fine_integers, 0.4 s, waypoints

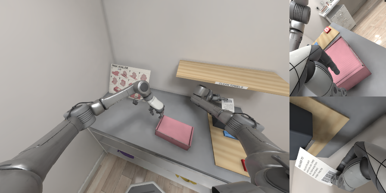R 604 -704 149, -42 -90 9, 51 -31 -80, 0, tips 17 43 134, 18 54 135, 7 48 70, -11 45 61. L 524 -137 141, 9 -6 -99, 57 82 0, 21, tips 14 -25 135, 16 -77 136, 7 -47 81, -11 -44 71. Base. Head -7 42. Camera 139 -13 682, 73 -9 -68, -12 -99 0
60411,-70382,14926,10272,17445,-22066,0,1728,4272,13384,1815,5410,13507,672,4751,7008,-1086,4516,6137,52383,-13691,14134,9163,29012,-427,2105,1426,-2461,13456,1610,-7689,13569,665,-4683,8055,-1087,-4358,7106,0,0,0,-1200,7390

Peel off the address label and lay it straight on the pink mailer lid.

61952,-70970,16726,9441,16703,-21851,0,1805,5603,12917,2004,4229,13050,670,4747,6894,-1083,4514,6119,52411,-13618,14139,8966,29061,-393,2089,1468,-2465,13461,1615,-7641,13616,722,-4696,7997,-1085,-4397,7131,-1,-2,5,-1172,7402
